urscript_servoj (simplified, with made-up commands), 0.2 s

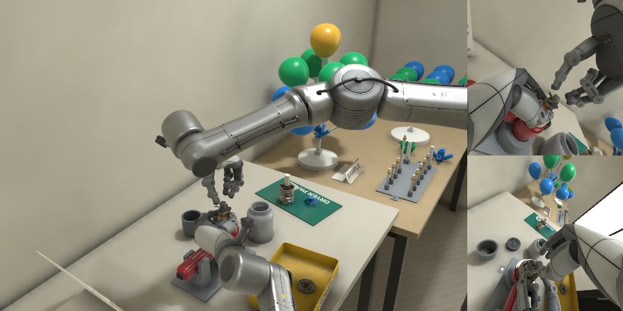R joints 105 0 -98 44 102 -110 155, 691 60 194, 0 0 -100, -11 -99 0, 26, tips 15 29 134, 25 71 136, 6 71 135, -11 44 71. L joints 22 30 -35 107 6 -28 114, 689 65 139, 33 -92 -20, -94 -34 0, 11, tips 15 -31 134, 17 -67 135, 7 -48 68, -11 -45 61. Torso joints 691. Base. Camera 157 702 735, 54 -70 -46, -80 -59 -4
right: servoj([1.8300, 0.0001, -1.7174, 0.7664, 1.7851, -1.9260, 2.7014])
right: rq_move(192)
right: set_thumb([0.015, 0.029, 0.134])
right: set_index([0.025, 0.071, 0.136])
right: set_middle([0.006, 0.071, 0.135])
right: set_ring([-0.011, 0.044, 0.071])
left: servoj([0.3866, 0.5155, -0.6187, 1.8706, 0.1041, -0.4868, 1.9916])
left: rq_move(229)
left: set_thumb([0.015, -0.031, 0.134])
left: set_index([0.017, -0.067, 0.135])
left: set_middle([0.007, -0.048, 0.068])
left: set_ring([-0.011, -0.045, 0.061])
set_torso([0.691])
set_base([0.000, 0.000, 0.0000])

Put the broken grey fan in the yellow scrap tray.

right: servoj([1.8300, 0.0003, -1.7182, 0.7703, 1.7821, -1.9233, 2.6961])
right: set_thumb([0.015, 0.029, 0.135])
right: set_index([0.026, 0.071, 0.135])
right: set_middle([0.006, 0.072, 0.136])
right: set_ring([-0.011, 0.044, 0.072])
left: servoj([0.3864, 0.5155, -0.6194, 1.8693, 0.1046, -0.4872, 1.9914])
left: rq_move(255)
left: set_thumb([0.020, -0.071, 0.115])
left: set_index([0.025, -0.029, 0.114])
left: set_ring([-0.011, -0.047, 0.060])
set_base([0.000, 0.000, -0.0001])
